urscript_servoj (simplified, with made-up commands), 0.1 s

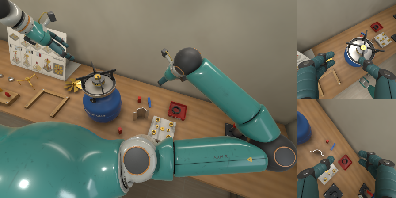R joints 146 115 -84 137 95 -81 98, 434 -317 1081, 62 2 -79, 58 -69 44, 60, tips 0 -39 145, 12 38 146, -12 38 146. L joints 116 76 -40 124 -77 88 -55, 444 108 1114, 41 -38 -83, -71 -70 -3, 59, tips 0 39 145, 12 -38 146, -12 -38 147. Torso joints 382. Camera -40 -218 1502, 62 -4 -79, 9 -99 11
right: servoj([2.5415, 2.0150, -1.4588, 2.3994, 1.6518, -1.4125, 1.7100])
right: rq_move(134)
right: set_thumb([0.000, -0.039, 0.145])
right: set_index([0.012, 0.038, 0.146])
right: set_middle([-0.012, 0.038, 0.146])
left: servoj([2.0209, 1.3285, -0.7016, 2.1580, -1.3449, 1.5345, -0.9591])
left: rq_move(135)
left: set_thumb([0.000, 0.039, 0.145])
left: set_index([0.012, -0.038, 0.146])
left: set_middle([-0.012, -0.038, 0.147])
set_torso([0.382])

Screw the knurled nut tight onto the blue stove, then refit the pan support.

right: servoj([2.5442, 2.0138, -1.4560, 2.3969, 1.6537, -1.4169, 1.7094])
right: rq_move(133)
right: set_middle([-0.012, 0.039, 0.147])
left: servoj([1.9741, 1.4907, -0.6409, 2.1858, -1.2789, 1.4810, -1.0048])
left: rq_move(134)
left: set_middle([-0.012, -0.038, 0.146])
set_torso([0.381])
